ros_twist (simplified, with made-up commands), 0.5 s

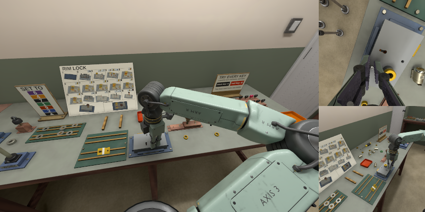R 540 -40 55, 0 0 -100, 93 36 0, 8. Base. Camera 241 -14 492, 78 -13 -61, -16 -99 0

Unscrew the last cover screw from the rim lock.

twist: {linear: {x: -0.006, y: -0.011, z: 0.001}, angular: {x: 0.00, y: 0.00, z: 2.22}}
gripper: {position: 0.005}
cmd_vel: {linear: {x: 0.000, y: 0.000}, angular: {z: 0.000}}
